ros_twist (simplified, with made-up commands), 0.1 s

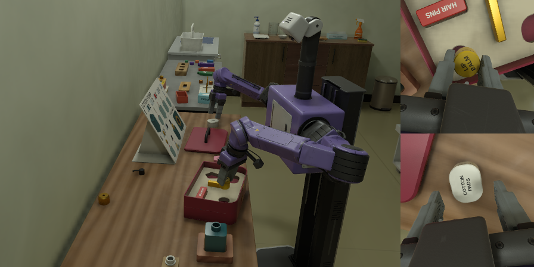R 251 -599 849, 17 5 -98, 27 -96 0, 70. L 395 205 922, 16 -25 -96, -82 -57 1, 34. Base. Camera 724 1369 1617, -18 -90 -40, -98 19 3

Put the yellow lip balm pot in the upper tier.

right_twist: {linear: {x: 0.000, y: 0.000, z: 0.000}, angular: {x: 0.00, y: 0.00, z: 0.00}}
right_gripper: {position: 0.070}
left_twist: {linear: {x: 0.002, y: 0.004, z: -0.008}, angular: {x: 0.00, y: 0.00, z: 0.00}}
left_gripper: {position: 0.027}
cmd_vel: {linear: {x: 0.000, y: 0.000}, angular: {z: 0.00}}
